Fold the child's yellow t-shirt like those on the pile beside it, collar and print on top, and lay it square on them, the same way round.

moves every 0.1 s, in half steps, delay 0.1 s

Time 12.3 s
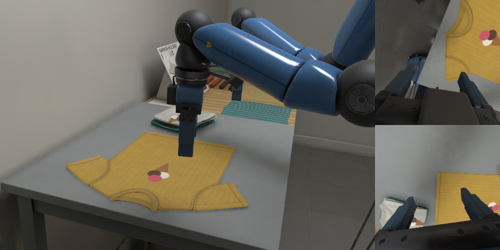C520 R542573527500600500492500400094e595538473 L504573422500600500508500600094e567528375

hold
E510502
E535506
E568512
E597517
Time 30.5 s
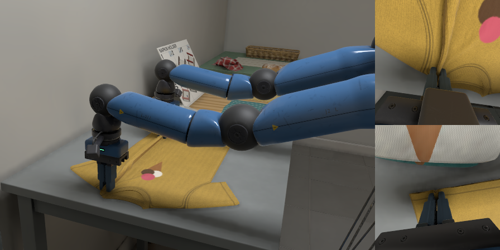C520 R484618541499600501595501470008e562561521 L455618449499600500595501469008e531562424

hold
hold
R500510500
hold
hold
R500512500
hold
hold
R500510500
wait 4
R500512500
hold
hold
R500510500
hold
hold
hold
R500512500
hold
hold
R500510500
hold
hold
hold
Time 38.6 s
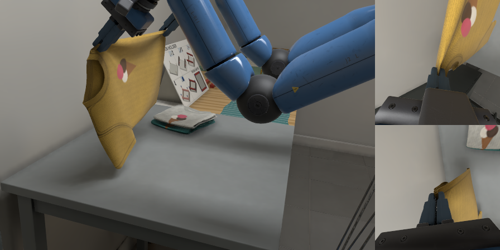C520 R481529542437575520571566477007e570545518 L452529450437575521571567478004e539545421

hold
hold
L502498499
hold
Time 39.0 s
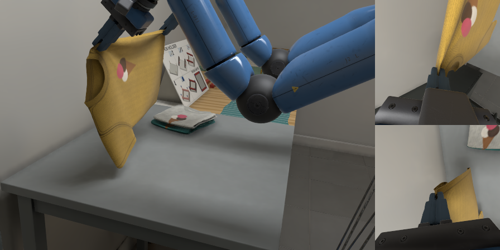C520 R481529542436574520571567478003e570545518 L452529450437575520571566478004e539545421

hold
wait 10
R504512499 L502510499
R506524498500502500500 L503522497499500503500
R508528498 L507526496
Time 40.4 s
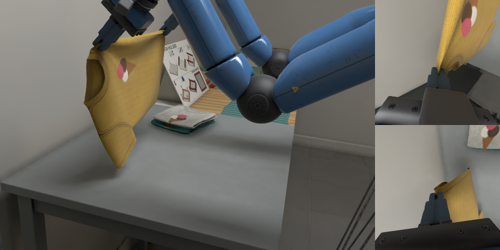C520 R481530542436574520571567478003e570545518 L452530450437575520571566478004e539546421

R513526496 L511526496
R521526493 L519526494
R527526491 L527526491
R530526490 L532526490
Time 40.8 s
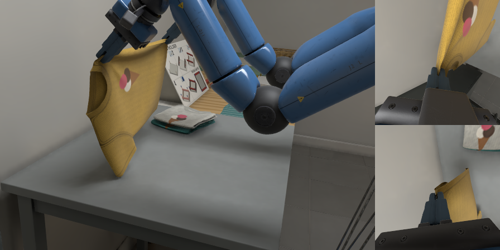C520 R484536541436574521571567477003e574551517 L454536449436574520571567477004e543551420

R534526489 L534526489
R536528488 L536528488
R538530488 L538530488
R540532487 L540530487
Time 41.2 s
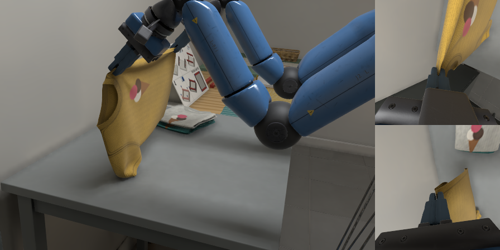C520 R492543539436574521571567477003e583560514 L463543447436574520570567477004e552560417

R542532486 L542532486
R544532486 L544534486
R544534486 L546534485
R546536485 L546534485
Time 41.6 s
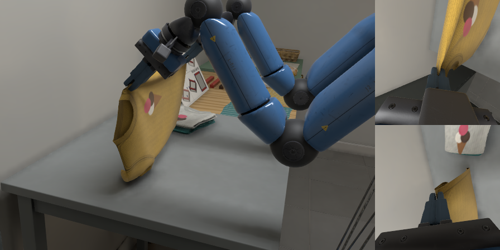C520 R500549536436574521571567477003e589566512 L471550444436574520570567477004e559566415

R546538485 L546536485
R546538485 L546538485
R548538485 L548540485
R549540484 L548540485
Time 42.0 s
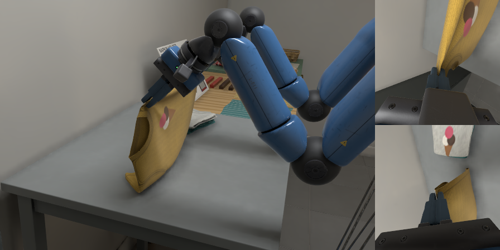C520 R510558533436574521571567477003e601573509 L481558441436574520571567477004e570574411

R550542486 L548540485
R548542487 L549542484
R548542485 L549542484
R548542485 L548542485
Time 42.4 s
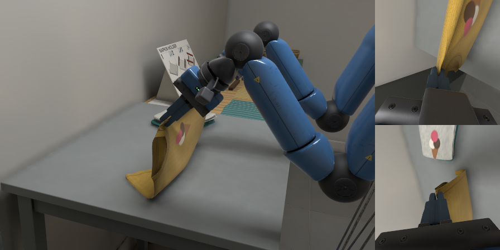C520 R521567529436574521571567477003e615579506 L492567437436574520571567477004e584580407

R548542485 L548542485
R548542485 L548542485
R548542485 L548542485
R548540485 L546542485
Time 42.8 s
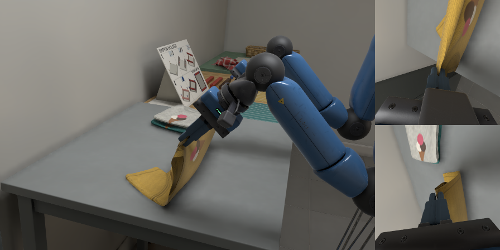C520 R532577526437574521571567477003e631583503 L503577434436574520571567477004e599583401

R546542485 L546540485
R544542486 L546542485
R544540486 L544542486
R544540486 L542540486
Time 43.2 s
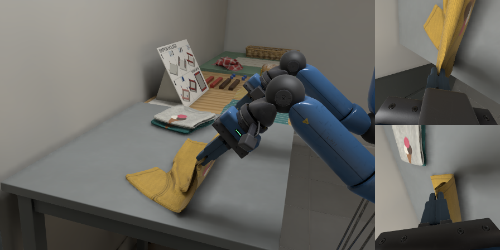C520 R542586522436574521571567477003e647584500 L513586430436574520571567477004e615584396

R542540486 L542538486
R540538487 L540538487
R538536488 L538536488
R536536488 L536536488
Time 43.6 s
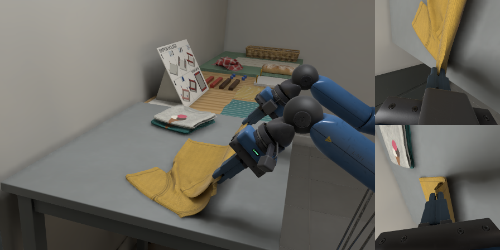C520 R552595519436574521571567477003e662582498 L522595427436574520571567477004e630581391

R535536491 L534536489
R533534491 L532534490
R530532490 L530532490
R529530491 L529530491
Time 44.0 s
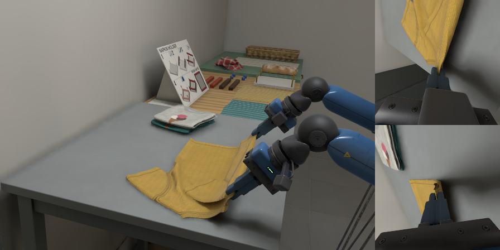C520 R559603517436574521571567477003e674578498 L530603425436574520571567477004e641578387

R527528491 L527528491
R523526493 L523526493
R521522493 L521522493
R519520494 L519520494
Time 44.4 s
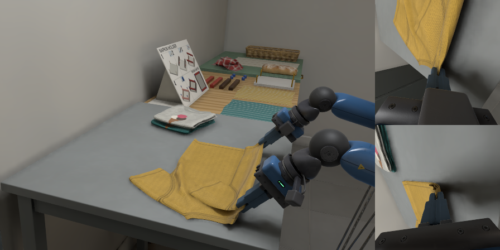C520 R565609515436574521571567477003e682575498 L536609423436574520571567477004e648574384

R515518495 L515516495
R510510497 L510510497
hold
hold
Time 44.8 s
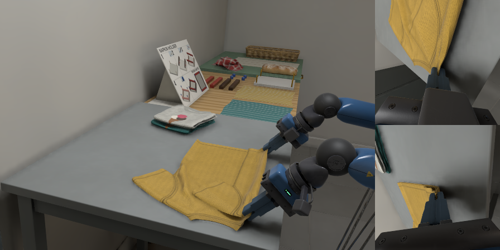C520 R568613514436574521571567477003e686573499 L539613422436574520571567477004e652572382

hold
hold
hold
R500500500500500500520 L500500500500502500520
hold
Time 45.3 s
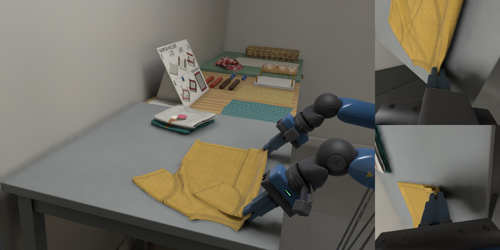C520 R568613514436574521571567477003e686573499 L539613422436574520571567477004e652572382

hold
hold
hold
hold
